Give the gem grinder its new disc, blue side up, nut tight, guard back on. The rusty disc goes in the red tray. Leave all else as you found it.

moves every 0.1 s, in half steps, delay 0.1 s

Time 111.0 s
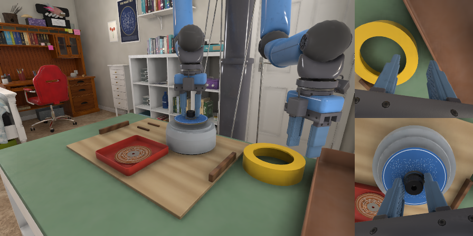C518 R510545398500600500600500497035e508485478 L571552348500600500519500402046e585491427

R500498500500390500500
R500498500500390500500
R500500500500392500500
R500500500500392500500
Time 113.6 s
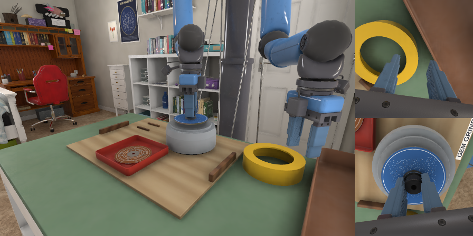C518 R510545398500600500549500587027e508485478 L571552348500600500519500402046e585491427

R500500502500610500500
R500500502500610500500
R500500502502608500500
R500500502502608500500
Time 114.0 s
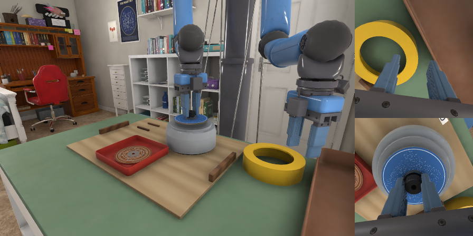C518 R510545398500600500598500522027e508485478 L571552348500600500519500402046e585491427

R500500500500610500500
R500500500500610500500
R500500500500608500500
R500500502502608500500
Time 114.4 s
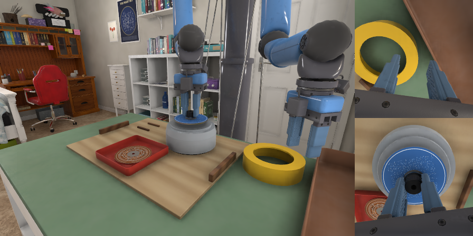C518 R510545398500600500582500442027e508485478 L571552348500600500519500402046e585491427

R500500502502610500500
R500500500500610500500
R500500500500610500500
R500500500502610500500
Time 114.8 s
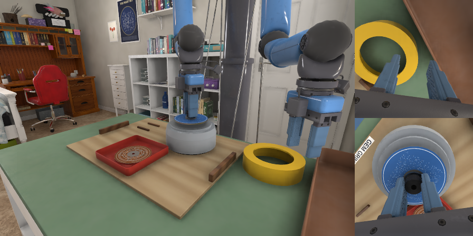C518 R510545398500600500512500401027e508485478 L571552348500600500519500402046e585491427

R500500500502610500500
R500500500500608500500
R500500500500608500500
R500500500502610500500
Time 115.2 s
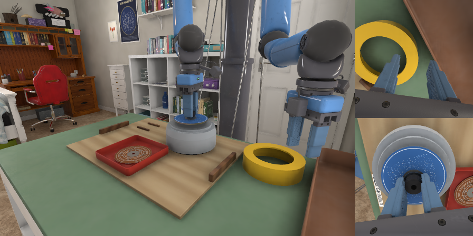C518 R510545398500600500434500425027e508485478 L571552348500600500519500402046e585491427

R500500500500602500500
R500500500500562500500
R500500500500522500500
R500500500500504500500
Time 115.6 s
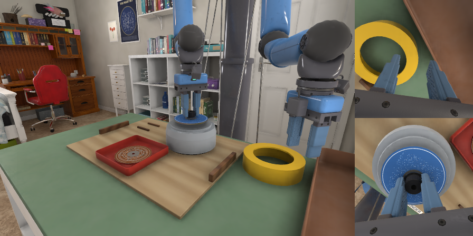C518 R510545398500600500404500473027e508485478 L571552348500600500519500402046e585491427

hold
R500500500500500500510
R500500500500500500508
hold
hold
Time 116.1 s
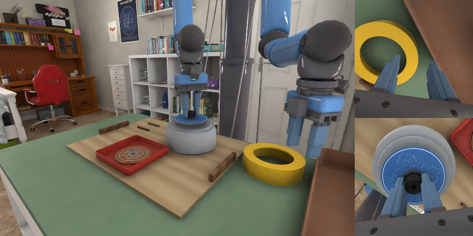C518 R510545398500600500403500475032e508485478 L571552348500600500519500402046e585491427

R500500500500492500500
R500500500500454500500
R500498500500412500500
R500498502500394500500
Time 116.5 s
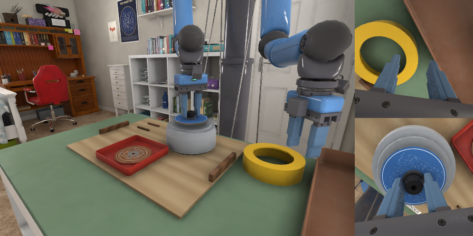C518 R510545398500600500412500452035e508485478 L571552348500600500519500402046e585491427

R500500500500392500500
R500500500500390500500
R500500500500390500500
R500500502500390500500
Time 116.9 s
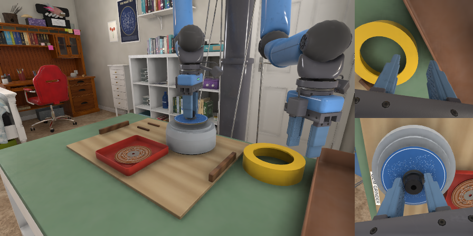C518 R510545398500600500477500403035e508485478 L571552348500600500519500402046e585491427

R500500502500390500500
R500498500500392498500
R500498500500392500500
R500500500500392500500
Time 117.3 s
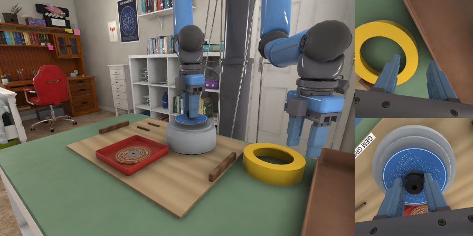C518 R510545398501600500548500412035e508485478 L571552348500600500519500402046e585491427

R502500500500390500500
R500500500500390500500
R500500500500392500500
R500500500500390500500
